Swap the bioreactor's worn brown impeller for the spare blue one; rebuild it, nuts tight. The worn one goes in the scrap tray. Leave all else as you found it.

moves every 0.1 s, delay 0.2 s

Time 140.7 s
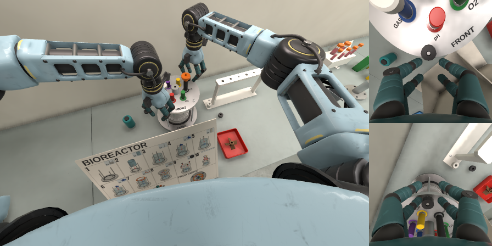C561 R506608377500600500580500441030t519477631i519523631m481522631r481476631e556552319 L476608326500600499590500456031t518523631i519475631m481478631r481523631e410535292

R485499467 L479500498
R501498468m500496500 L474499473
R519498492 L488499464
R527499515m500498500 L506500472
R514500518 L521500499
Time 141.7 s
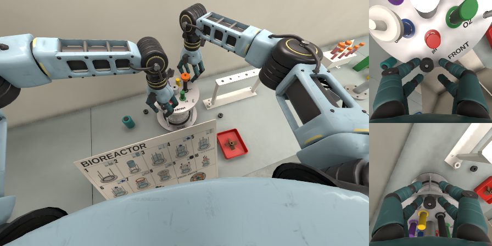C561 R503609374500600500584500446030t519477631i519523631m481523631r481477631e556552318 L477608328500600499590500456031t518523631i519475631m481478631r481523631e411536292

R496499498500481500500 L498499495500477500500
L502500497500475500500i500501500
R500500500 L503500499500481500500
Li500499500
hold
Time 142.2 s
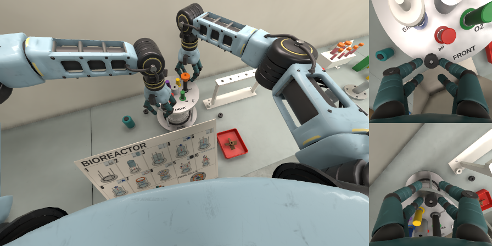C561 R502609375500600500594500467030t519477631i519523631m481523631r481477631e555552319 L476608327500600500598500480029t518523631i519478631m481478631r481523631e410535292

hold
R500499498
hold
hold
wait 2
L501499499
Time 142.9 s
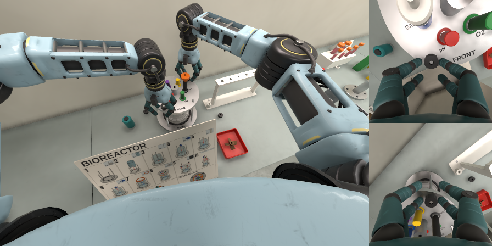C561 R502609375500600500594500467030t519477631i519523631m481523631r481477631e555552319 L476608326500600500599500484030t518523631i519477631m481478631r481523631e410535292

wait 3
L500500499
hold
hold
Lt500495500i500504500m500505500r500495500
hold
Li500504500m500505500r500495500
Lt500501500i500504500m500505500r500495500
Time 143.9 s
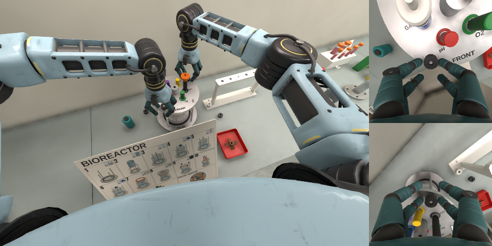C561 R502609375500600500594500467030t519477631i519523631m481523631r481477631e555552319 L476608327500600500599500484025t518520631i519479631m481480631r481520631e410535292

Li500504500r500496500
Lt500491497i500512496m500512495r500487495
Lt500473487i500536479m500534478r500465478
L500499499t500461475i500549457m500546457r500453457
Rm500492500r500507500 Lt500462474i500549455m500538462r500462462
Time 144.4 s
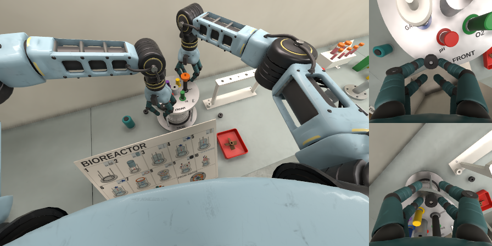C561 R502609375500600500594500467030t519477631i519523631m481523631r481477631e555552319 L476608327500600500599500484019t518518630i519483630m481494627r481506627e411535292

Rm500478493r500523493 Lt500464476i500548457m500536466r500464465
Rm500476490r500525490 Lt500465478i500548459m500536468r500464467
Rm500476489r500524489 Lm500535468
Rm500476489r500524489
Li500547460m500535469r500465468
Lt501466479i500547461r500465469
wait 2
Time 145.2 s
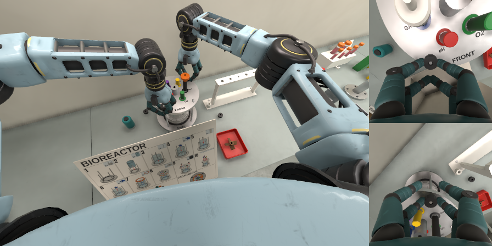C561 R502609375500600500594500467030t519477631i519523631m481518631r481483631e555552319 L476608327500600499599500484017t518517630i519483630m481496626r481505626e410535292

Lt500466480m500534470
hold
hold
R501499497501511500500 L498499499500511500500t500467480i500546462r500466470
R503499497501522500500 L496499500500522500500
R504499496500531500500 L495498501500531499500
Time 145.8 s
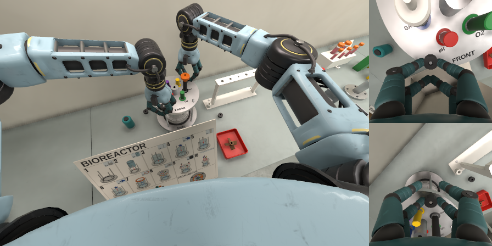C561 R502609375500600500594500465030t519477631i519523631m481518631r481483631e555552319 L476608327500600499598500482017t518517630i519483630m481496626r481505626e410535292

R505499495500535500500 L494498501501534499500
R504499494500536500500 L494499502501536499500
R504499494500535500500 L495499502501535500500
R503499495500526500500 L496498501500526500500
hold
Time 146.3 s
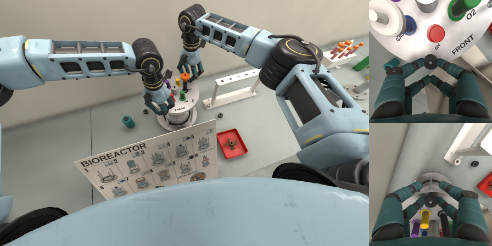C561 R504609374500600500570500429030t519477631i519523631m481518631r481483631e558553319 L474608327500600500581500442017t519517630i519483630m481496626r481505626e409537291

hold
hold
hold
hold
R500499498500501500500m500482493r500519493 Lt500474486i500539474m500528479r500472479
Rm500494498r500506498 Lt500490496i500515494m500510494r500489494
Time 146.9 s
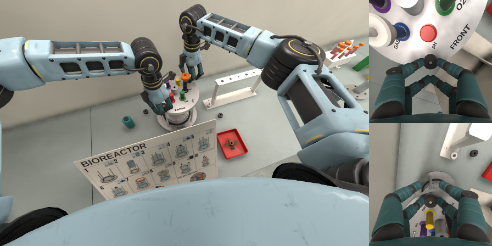C561 R504609373500600500560500420030t519477631i519523631m481519631r481482631e559553318 L474608328499600500573500432018t519517630i519483630m481495626r481505627e408537291

Rt500499500i500501500m500501500r500499500 Lt500501500i500499500m500499500r500501500
Rt500498500i500502500m500503500r500498500 Lt500503500i500497500m500497500r500503500
Rt500499500 Lt500504500i500495500m500496500r500505500
R500498499i500501500 L500498499t499507500i500493500m500488502r500513502
R500490499 L500492499t499507501i500495500m500486504r500514503
R503482498500497500500 L498484500500498500500t499502501m500487504r500513504
R515479492500485500500 L489480505500487500500m500491503
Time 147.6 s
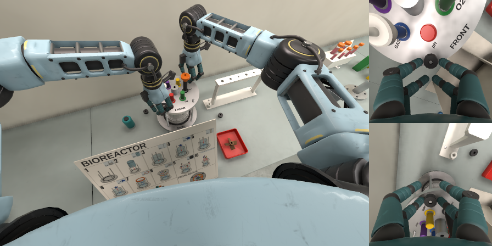C561 R504608373500600500560500420033t519476631i519525631m481521631r481480631e559553319 L474607328500600500573500432033t519525630i519476631m481485628r481516628e408537291

R530481486500470500500 L478481511500474500500r500505501e490489492
R544484480500455500500 L467484517500460500500m500497500
R552488477500446500500m500503500r500496500 L460487522500450500500m500498500r500502500
R556492475499441500500 L457492525500445500500
R556498474499439499500t500499500m500503500 L457497526500443501500
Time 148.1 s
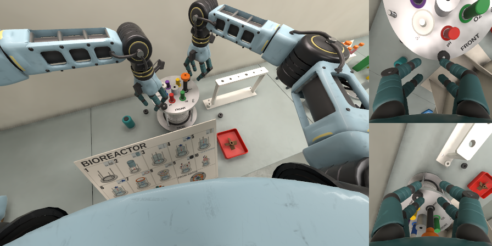C561 R515601369500600501586501449033t519476631i519525631m481522631r481479631e573550317 L465601333500600500592500461033t518525631i519475631m481476631r481524631e404533288

R553505473499438499500 L459505527500442501500t500501500
R549512472499438499500 L462512528501442501500
R545520471499438500500 L466521530501442501500
R542527470499438500500 L470529531501442501500e507512507
R537534471499438500500 L474536530500442501500e513514511
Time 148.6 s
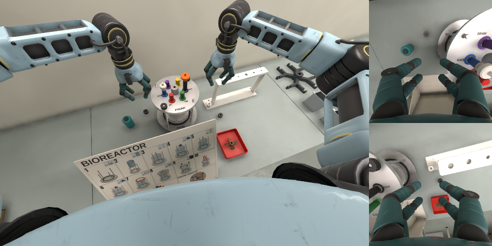C561 R535603359500600501596500528034t519475631i519525631m481525631r481476632e593551307 L450603344500600499593500537034t518525631i519475631m481476631r481525631e401535286

R533539473500439499500 L478541528501444501500e515519513
R528546475500447500500 L482548524501453501500e515525512
R523553478500457500500 L485556520501464500500e517530513
R517562484499472500500 L489564513501478500500e516535512
R511567489 L494567508
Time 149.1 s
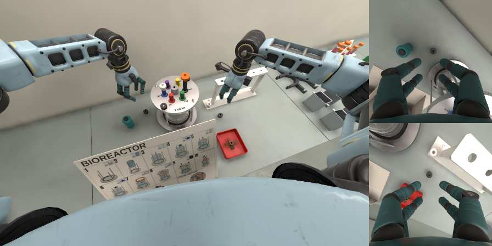C561 R548619349500600501550500587034t519475631i519525631m481525631r481476632e604555297 L441620355500600499547501588034t518525631i519475631m481476631r481525631e405543291

R505561494 L498559503
R502548496 L500545500
R501529498501499500500 L500527498
R500514498 L500514498501500500500
Re497500503
